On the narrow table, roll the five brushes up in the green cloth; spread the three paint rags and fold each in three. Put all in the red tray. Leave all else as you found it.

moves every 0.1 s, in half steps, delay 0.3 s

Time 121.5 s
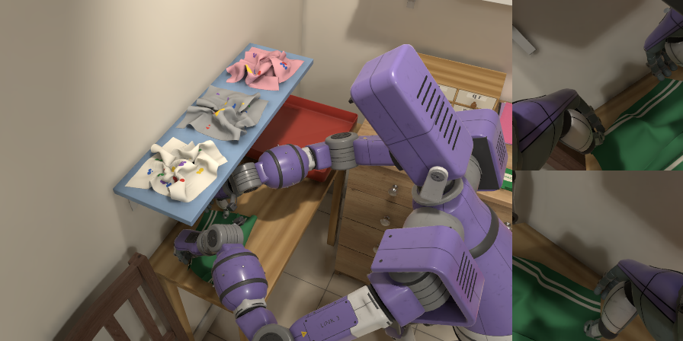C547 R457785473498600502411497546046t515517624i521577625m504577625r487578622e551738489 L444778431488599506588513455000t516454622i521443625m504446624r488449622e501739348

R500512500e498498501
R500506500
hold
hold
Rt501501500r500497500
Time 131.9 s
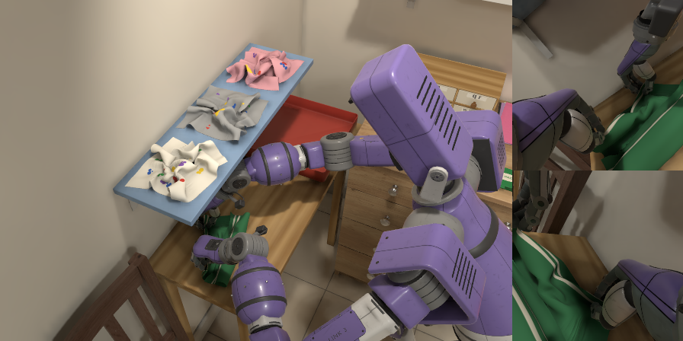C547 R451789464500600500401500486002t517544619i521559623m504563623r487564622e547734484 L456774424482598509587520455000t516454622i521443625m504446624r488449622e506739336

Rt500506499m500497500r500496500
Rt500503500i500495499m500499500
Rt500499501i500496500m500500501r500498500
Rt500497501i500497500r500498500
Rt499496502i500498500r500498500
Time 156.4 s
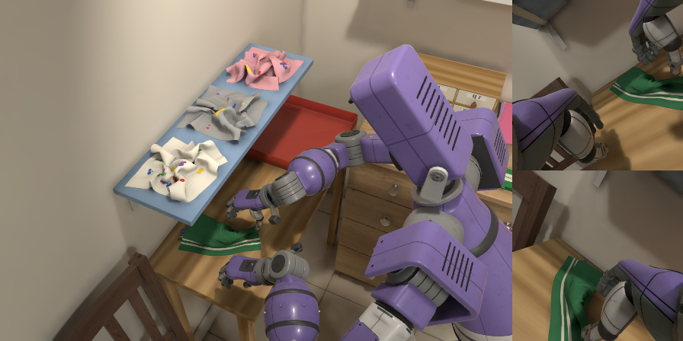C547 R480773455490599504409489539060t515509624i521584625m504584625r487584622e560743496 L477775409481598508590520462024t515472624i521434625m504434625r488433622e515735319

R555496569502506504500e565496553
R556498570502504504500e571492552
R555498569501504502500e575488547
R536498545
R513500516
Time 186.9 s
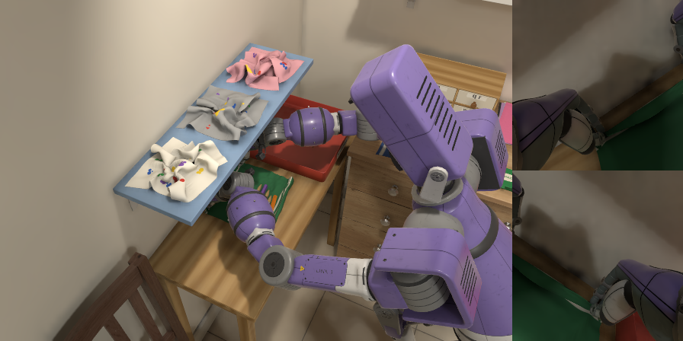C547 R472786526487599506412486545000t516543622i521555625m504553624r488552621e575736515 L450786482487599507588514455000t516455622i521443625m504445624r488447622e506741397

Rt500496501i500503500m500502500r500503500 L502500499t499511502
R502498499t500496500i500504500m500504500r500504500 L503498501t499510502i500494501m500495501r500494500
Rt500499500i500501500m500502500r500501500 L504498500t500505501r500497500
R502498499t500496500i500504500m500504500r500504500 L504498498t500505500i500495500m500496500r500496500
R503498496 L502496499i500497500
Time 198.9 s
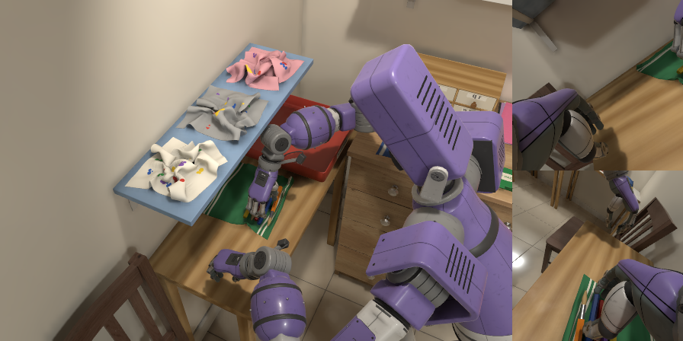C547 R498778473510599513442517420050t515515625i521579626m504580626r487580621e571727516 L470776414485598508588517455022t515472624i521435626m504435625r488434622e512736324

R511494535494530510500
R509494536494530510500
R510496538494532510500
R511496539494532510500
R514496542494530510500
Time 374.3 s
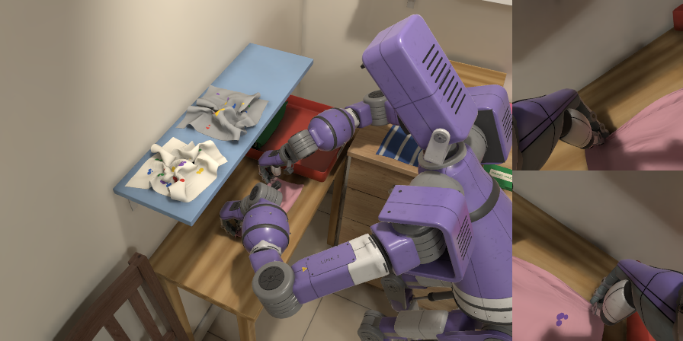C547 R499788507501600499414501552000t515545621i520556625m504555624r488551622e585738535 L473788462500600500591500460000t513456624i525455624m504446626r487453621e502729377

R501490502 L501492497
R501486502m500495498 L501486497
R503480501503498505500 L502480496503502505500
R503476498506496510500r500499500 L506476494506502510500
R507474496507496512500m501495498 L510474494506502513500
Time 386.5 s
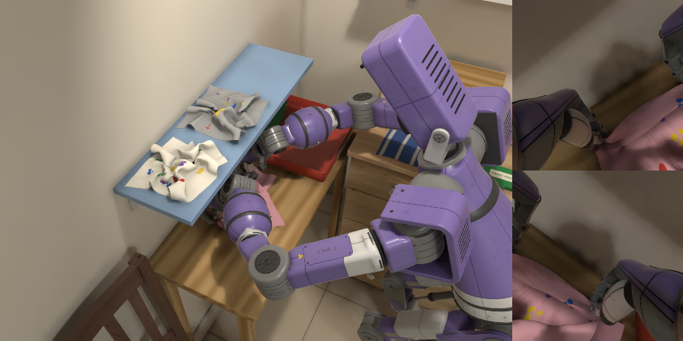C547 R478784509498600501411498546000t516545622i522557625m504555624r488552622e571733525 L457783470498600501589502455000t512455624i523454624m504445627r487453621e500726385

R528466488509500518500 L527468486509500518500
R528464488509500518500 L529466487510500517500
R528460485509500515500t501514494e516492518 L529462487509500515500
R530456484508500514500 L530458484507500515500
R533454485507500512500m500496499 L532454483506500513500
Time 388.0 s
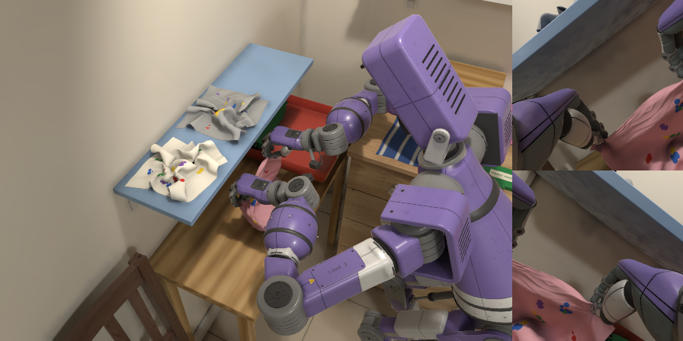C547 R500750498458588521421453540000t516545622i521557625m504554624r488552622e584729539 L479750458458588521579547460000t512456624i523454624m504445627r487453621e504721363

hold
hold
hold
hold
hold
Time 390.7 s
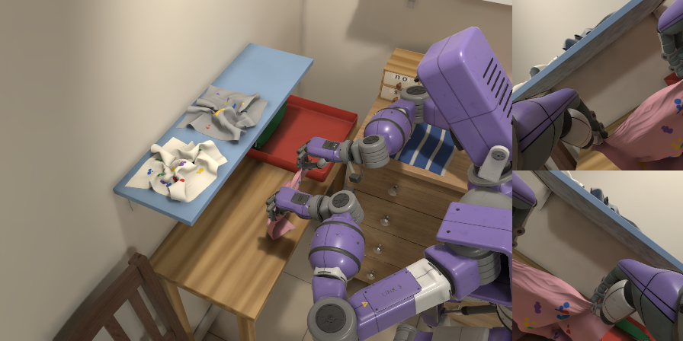C547 R524749485458588521421453540000t516545622i521557625m504554624r488552622e609729526 L504750446458588521578547460000t512456624i523454624m504445627r487453621e528721351

hold
hold
hold
hold
hold
R503474501 L502474499
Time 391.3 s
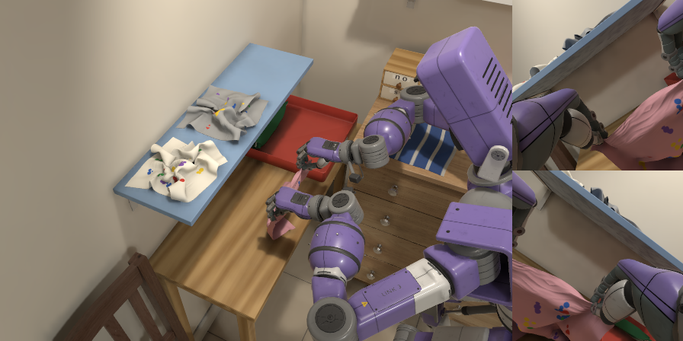C547 R524750486458588521421453540000t516545622i521557625m504554624r488552622e609729526 L503750446458588521579547460000t512456624i523454624m504445627r487453621e528721351

R504448500 L503446498
R506438499 L505436497
R506442499e490466504 L505442497
R504448500e490466504 L504448500
R504454500 L504454500
R505458497 L503456498e497474502
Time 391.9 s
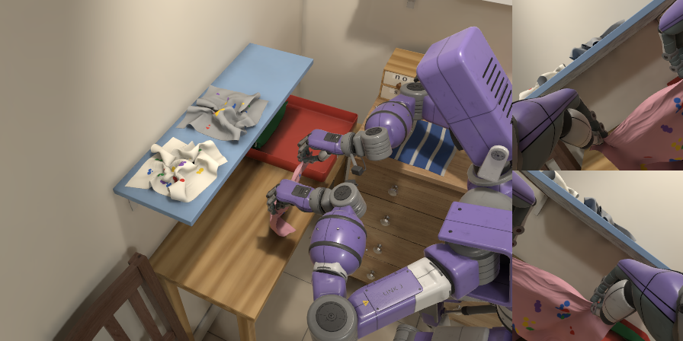C547 R525741486458588521421453540000t516545622i521557625m504554624r488552622e607725526 L504741445458588521579547460000t512456624i523454624m504445627r487453621e527717351

R505456497 L505458497
R505460497 L505460497
R504464500 L503464498
R503478501 L502478499
hold
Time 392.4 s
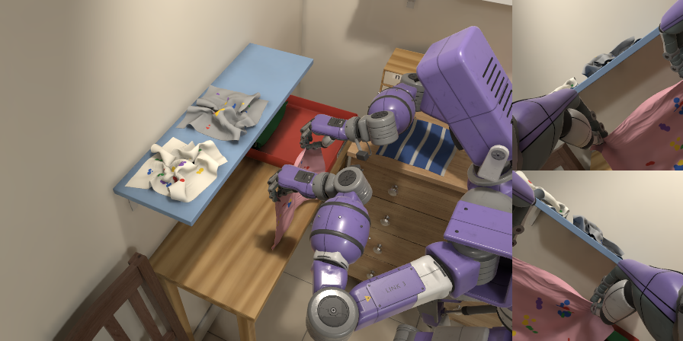C547 R526729485458588521421453540000t516545622i521557625m504554624r488552622e605717526 L505729445458588521579547460000t512456624i523454624m504445627r487453621e526711352

hold
hold
hold
hold
hold
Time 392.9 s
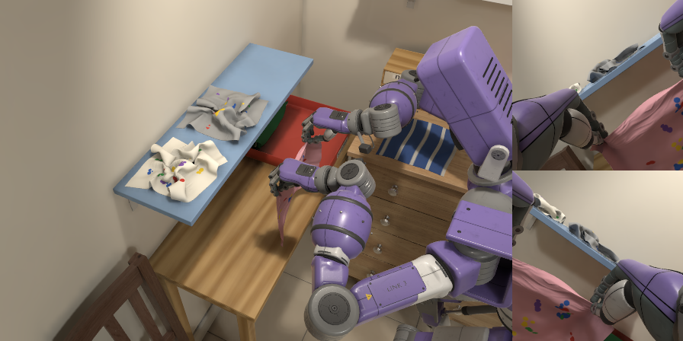C547 R527723485458588521421453540000t516545622i521557625m504554624r488552622e604715526 L506723445458588521579547460000t512456624i523454624m504445627r487453621e526709353

hold
hold
hold
hold
hold
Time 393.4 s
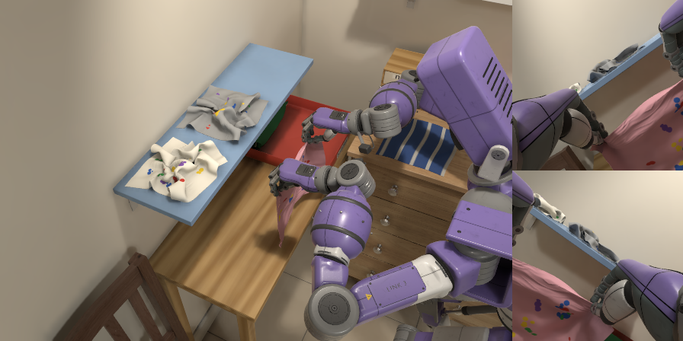C547 R527723485458588521421453540000t516545622i521557625m504554624r488552622e604715526 L506723445458588521579547460000t512456624i523454624m504445627r487453621e526709353

hold
hold
hold
hold
hold
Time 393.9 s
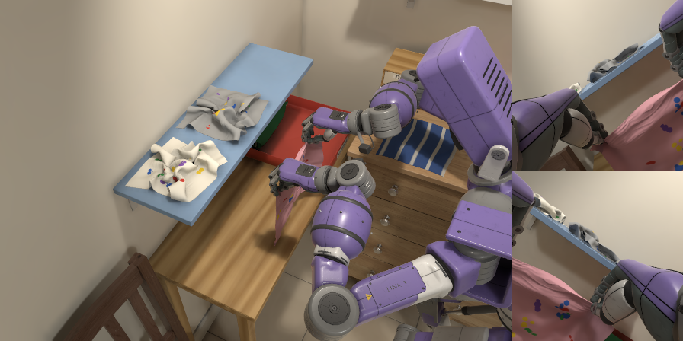C547 R527723485458588521421453540000t516545622i521557625m504554624r488552622e604715526 L506723445458588521579547460000t512456624i523454624m504445627r487453621e526709353

hold
hold
hold
hold
hold
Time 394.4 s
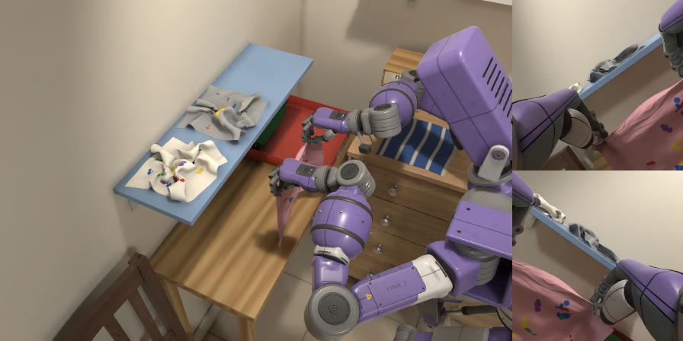C547 R527723485458588521421453540000t516545622i521557625m504554624r488552622e604715526 L506723445458588521579547460000t512456624i523454624m504445627r487453621e526709353

hold
hold
hold
hold
hold
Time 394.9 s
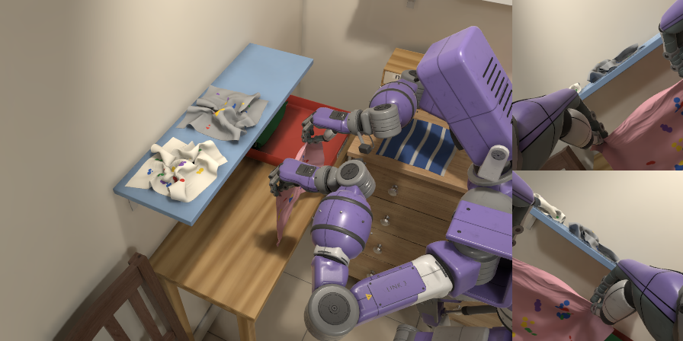C547 R527723485458588521421453540000t516545622i521557625m504554624r488552622e604715526 L506723445458588521579547460000t512456624i523454624m504445627r487453621e526709353

hold
hold
hold
hold
hold
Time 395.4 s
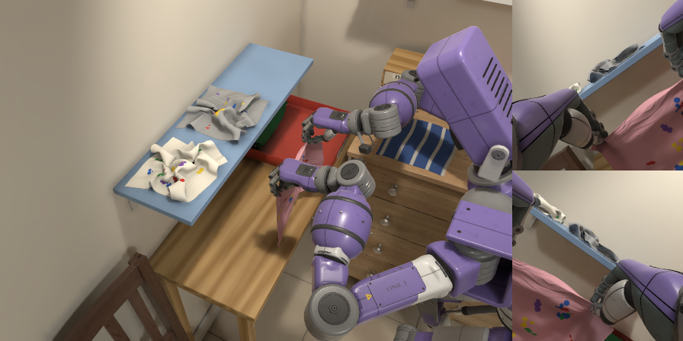C547 R527723485458588521421453540000t516545622i521557625m504554624r488552622e604715526 L506723445458588521579547460000t512456624i523454624m504445627r487453621e526709353

hold
hold
hold
hold
R498502501 L498502501
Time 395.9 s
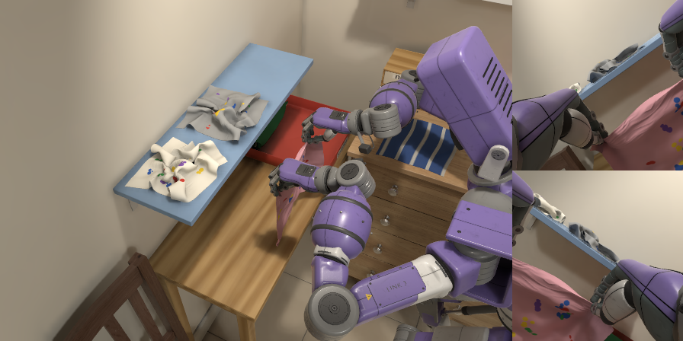C547 R527723485458588521421453540000t516545622i521557625m504554624r488552622e604715526 L506723445458588521579547460000t512456624i523454624m504445627r487453621e526709353

R493512504 L493512504
R486524508 L485524507
R481532512 L480530510
R477532512 L479532511
R472532515501500502500e507514503 L473534514501500502500
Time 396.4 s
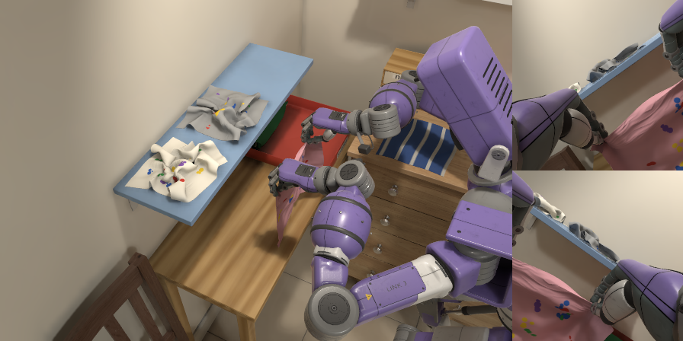C547 R526724485458588521421453540000t516545622i521557625m504554624r488552622e604715526 L505724445458588521579547460000t512456624i523454624m504445627r487453621e526709353

R465534519502500503500e506516501 L464536518502500503500
R461534521503500505500e501514497 L460536520502500503500
R460536520 L460536520502500503500
R462536519 L464534518
R464538518499500503500 L466536516e498510508
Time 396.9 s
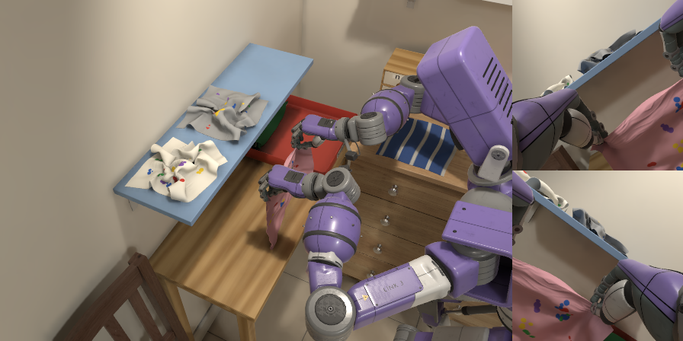C547 R519733489458588522422452540000t516545622i521557625m504554624r488552622e606720526 L498733449457588522578548460000t512456624i523454624m504445627r487453621e526714354

R467536515 L467536515
R470536516 L468534517
R470534516 L470536516
R473532514 L471532513
R477526512499500498500 L477526512
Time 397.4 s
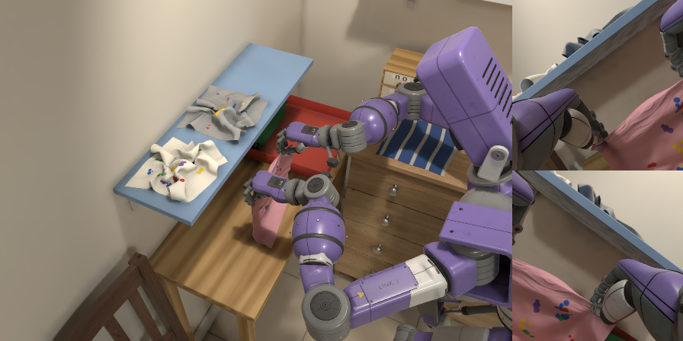C547 R509743494456587523423450540000t516545622i521557625m504554624r488552622e605725524 L488743454456587522577549460000t512456624i523454624m504445627r487453621e525718357

R480520510 L480520510499500498500
R482518509498500497500 L482518509498500497500
R484516508498500497500e492494495 L485516507500500496500
R491508505e494492499 L491510505
Re497498499
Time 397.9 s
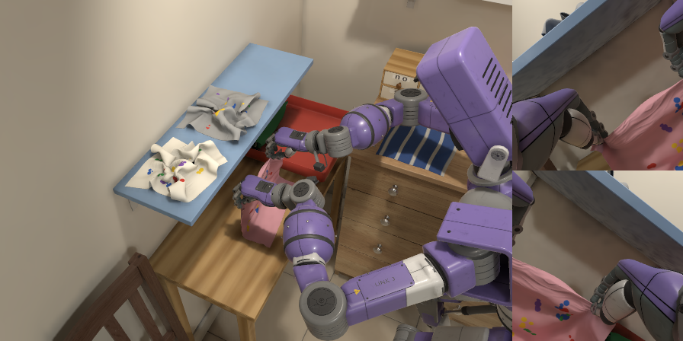C547 R501751498457587522422451540000t516545622i521557625m504554624r488552622e603728522 L481751458457587522578549460000t512456624i523454624m504445627r487453621e525722361

hold
R500498500
hold
hold
hold
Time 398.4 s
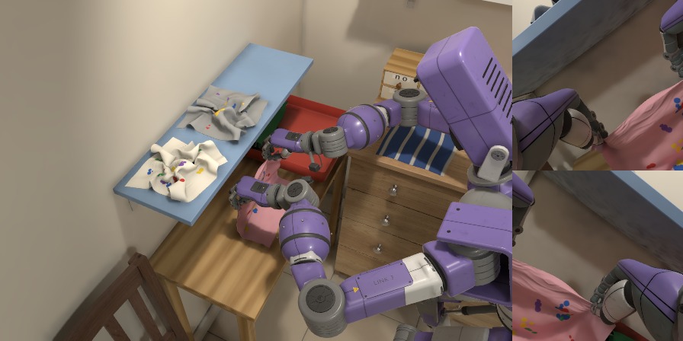C547 R499753499458588521422453540000t516545622i521557625m504554624r488552622e602728521 L479753459458588522579547460000t512456624i523454624m504445627r487453621e525723362

hold
hold
hold
hold
hold
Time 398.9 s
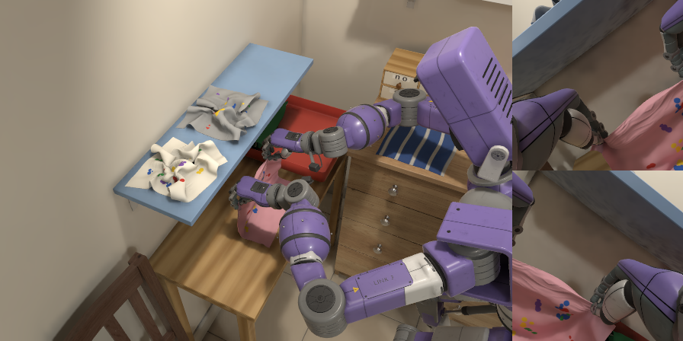C547 R499753499458588521422453540000t516545622i521557625m504554624r488552622e602728521 L479753459458588522579547460000t512456624i523454624m504445627r487453621e525723362

hold
hold
R482510509 L494502501
R466520516 L487502506
R463524516 L485502507
R474520511 L491502505
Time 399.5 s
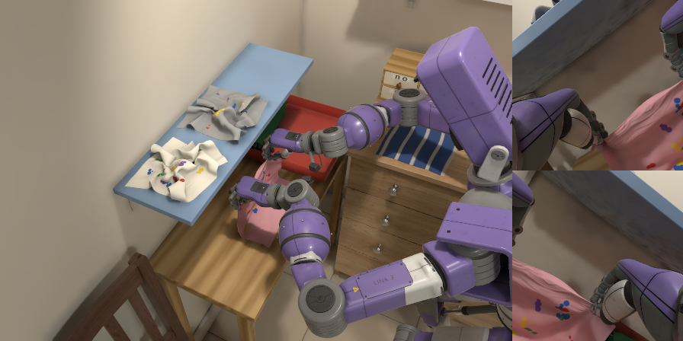C547 R499753499458588521422453540000t516545622i521557625m504554624r488552622e602728521 L479753459458588522579547460000t512456624i523454624m504445627r487453621e525723362

R493514504 L503504498
R510510496502500503500 L515506493502500503500
R520508490503500505500 L520508490503500505500e503500486
R523508488 L521510489502500503500e503498486
R524514490502500503500 L522514486499500503500e507508484
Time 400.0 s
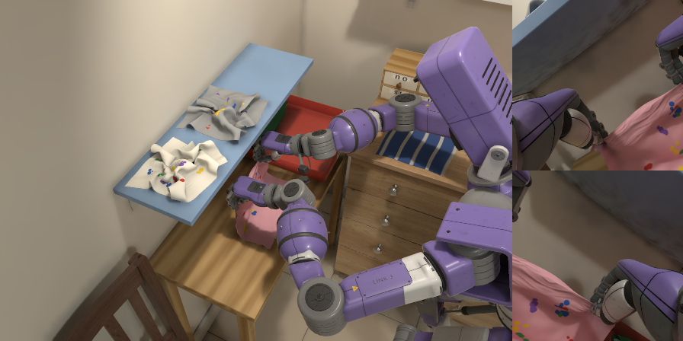C547 R493758502458588522422452540000t516545622i521557625m504554624r488552622e599729518 L477754460458588522579547460000t512456624i523454624m504445627r487453621e524723364

R524520490 L523518488499500503500e508514486
R526522489501500502500 L525522487501500502500e508512486
R525524487 L527524486501500502500
R525526487501500502500 L527526486501500502500
R525524487 L525526487501500502500
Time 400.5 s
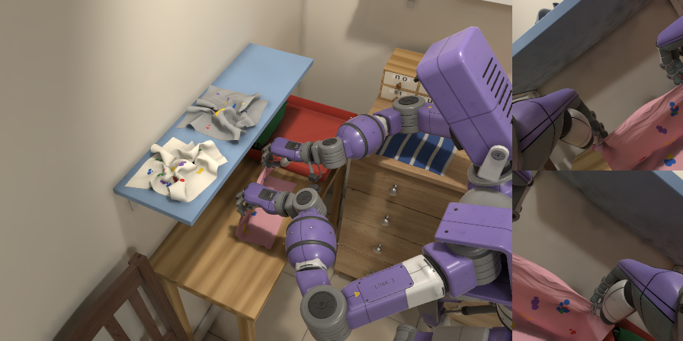C547 R499762499455586523423449539000t516545622i521557625m504554624r488552622e603733520 L483758457455586523577551461000t512456624i523454624m504445627r487453621e526725360

R526524489501500502500e514512503 L525524487501500502500
R525526487501500502500e514512503 L525524487501500502500
R525524487e513514502 L525524487
R524522490 L522522486
R523524488 L523522488
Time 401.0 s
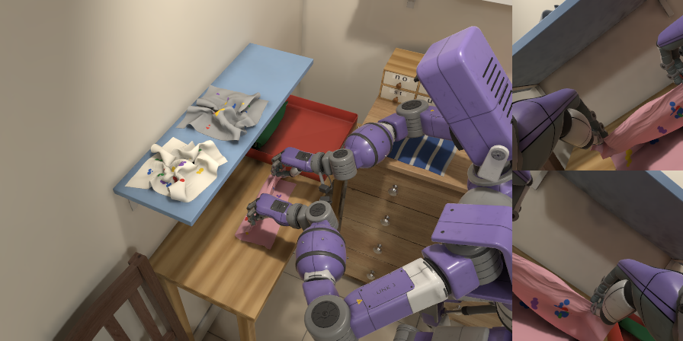C547 R506769495453585524424447539000t516545622i521557625m504554624r488552622e608738521 L490764453453585524576553461000t512456624i523454624m504445627r487453621e528729356

R523524488 L523522488
R523524488 L523524488
R520520490 L521520489
R513512494 L514514492
hold
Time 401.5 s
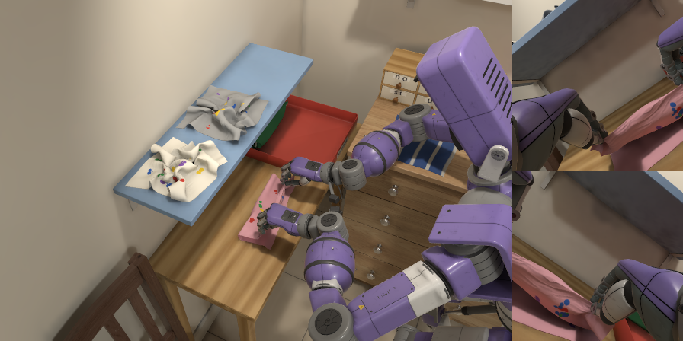C547 R513775492453585524424447539000t516545622i521557625m504554624r488552622e611742521 L497771449453585524576553461000t512456624i523454624m504445627r487453621e531732353

hold
hold
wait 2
R505504497 L511506495
R510506494 L523512491e503502493
R512508493 L525516487e503502493
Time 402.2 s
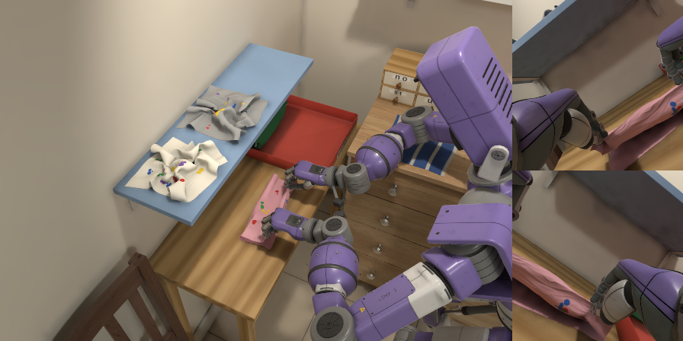C547 R515777491453585524424447539000t516545622i521557625m504554624r488552622e613744520 L499773448453585524576553461000t512456624i523454624m504445627r487453621e532734352

R514508492 L523514488
R515510493e506502501 L524516490
R513510494e504500502 L523514491
R512508493 L520514490
R512508493 L516512492
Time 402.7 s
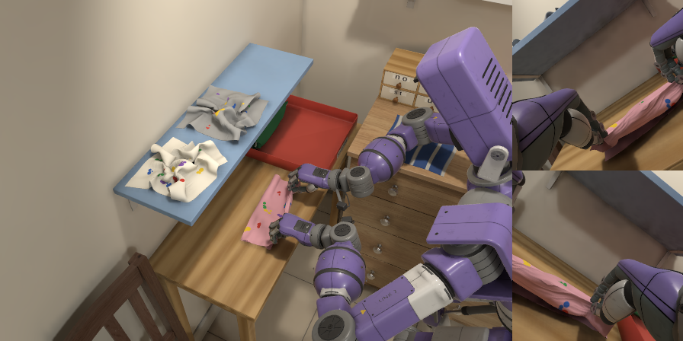C547 R518779489453585524424447539000t516545622i521557625m504554624r488552622e614746520 L505777446453585524576553461000t512456624i523454624m504445627r487453621e533735351

R507506496 L511508495
hold
hold
hold
hold
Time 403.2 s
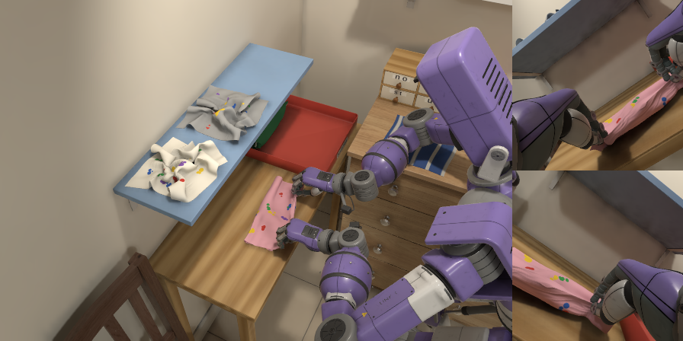C547 R521781487453585524424447539000t516545622i521557625m504554624r488552622e615747520 L509780444453585524576553461000t512456624i523454624m504445627r487453621e534737350

R498502501499500498500 L497504499499500498500
R498506501498500497500 L496508500498500497500
R497508502498500497500 L495510503498500497500
R497508502498500497500 L495510503498500497500
R497508502498500497500 L495510503498500497500
R497506502500500496500 L492508502497500495500
R493502504499500494500 L489504505496500493500
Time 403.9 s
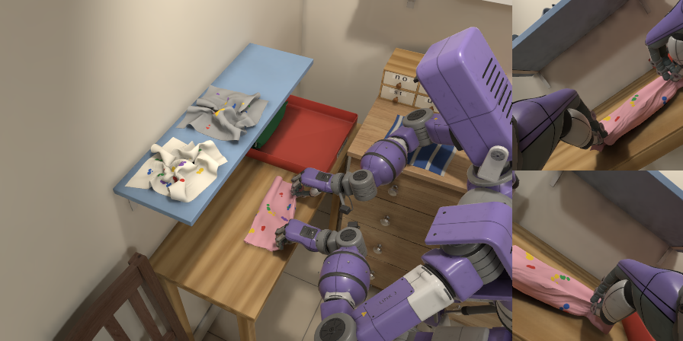C547 R520783488455586523423449539000t516545622i521557625m504554624r488552622e615747520 L509781444455586523577550461000t512456624i523454624m504445627r487453621e534737350

R489500505496500493500 L485500507498500492500
R487500506495500491500 L482500509498500492500
R487498506495500491500 L479500508496500493500
R487500506496500493500 L479500508496500493500
R484500505496500493500 L480500510496502490500
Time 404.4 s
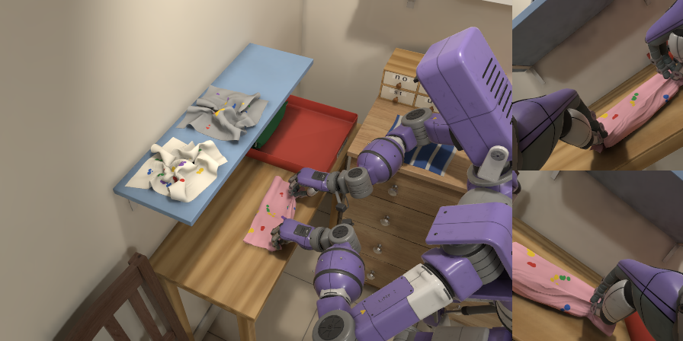C547 R518784488460589520421455541000t516545622i521557625m504554624r488552622e614746520 L506783445460589521580545460000t512456624i523454624m504445627r487453621e533737351

R483498506496500490500 L477498509496500490500e488482512
R485498507496500490500 L477498509496500493500
R486502508495500491500 L479500511495500491500
R485502507494500490500 L479502511495500489500
R484500505495500489500e480482498 L477500509495500489500
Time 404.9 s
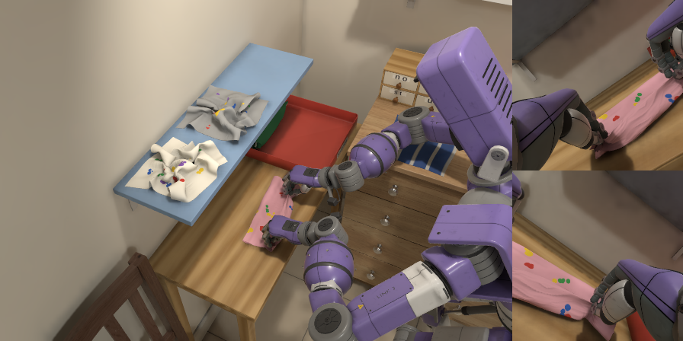C547 R515784490466593517418462542000t516545622i521557625m504554624r488552622e610744519 L501783447467593517583537458000t512456624i523454624m504445627r487453621e531734354

R484500505495500489500 L477500509494500490500
R484500508494500490500 L479500511494500490500
R484500508494500490500 L477500509495500489500
R484500508495500489500 L477502509495500489500
R485500507495500489500 L479502511494500490500
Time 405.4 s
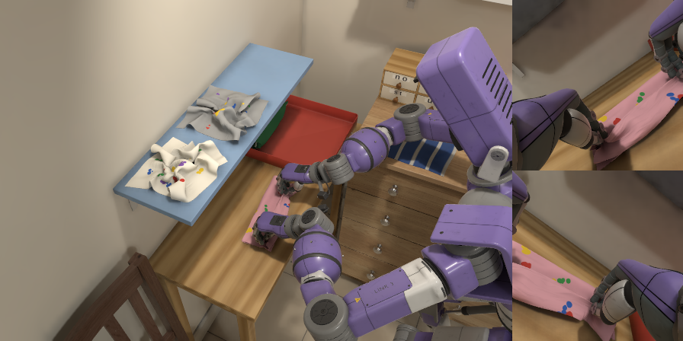C547 R511784491477596512414474544000t516545622i521557625m504554624r488552622e606740519 L494783450477597512586526456000t512455624i523454624m504445627r487453621e528731358

L487500506
L497500502499500498500
R500500500
L500498500
R498500501 L498500501
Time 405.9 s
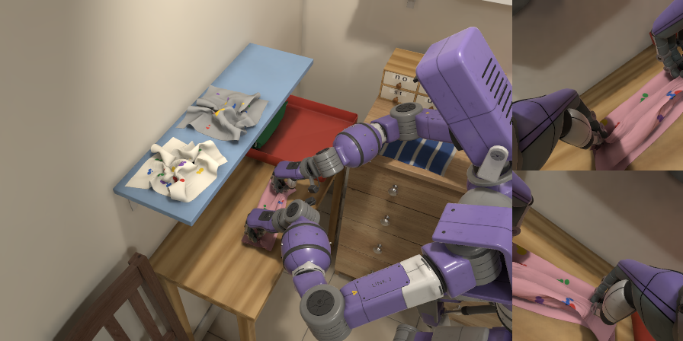C547 R508784493485598508412483545000t516545622i521557625m504554624r488552622e602737517 L490784452485599508588517455000t512455624i523454624m504445627r487453621e526730362

R490496504 L490500504
R483492506 L484498508501500502500
R480492510501500502500 L479498508
R480494510 L479500508501500502500
R481498507 L484500508501500502500
R483500506 L485502507e496494509
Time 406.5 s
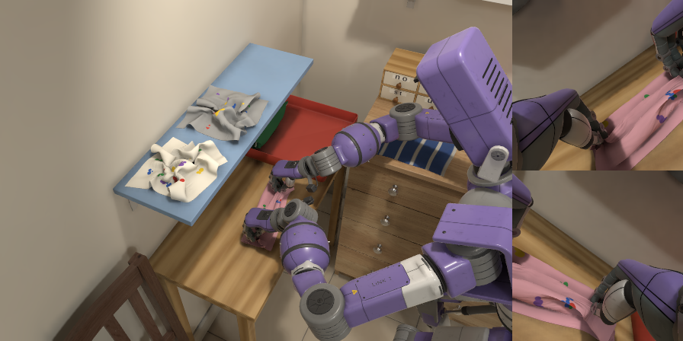C547 R506784494484598508412482545000t516545622i521557625m504554624r488552622e601737516 L488784453484598508588518455000t512455624i523454624m504445627r487453621e526730363

R485502507501500502500 L487502506
R487502506 L487502506
R489504505 L489504505
R491504505 L490504504
R495506503498500497500 L495506503499500498500
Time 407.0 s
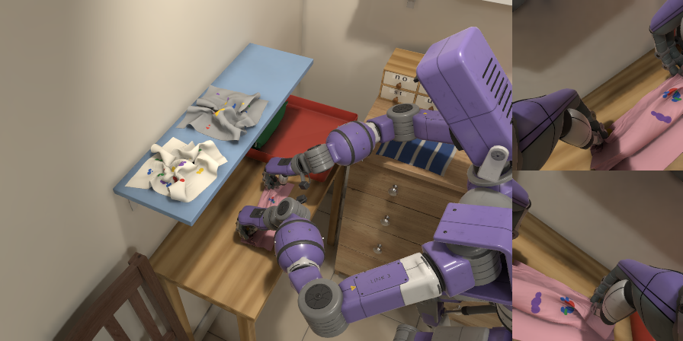C547 R501783496484598509413481545000t516545622i521557625m504554624r488552622e599736514 L484784455483598509587519455000t512455624i523454624m504445627r487453621e526729366

R500510500497500495500 L498506501497500495500
R503512498497500495500 L500508500497500495500
R503512498497500495500 L500508500497500495500
R502508499
hold
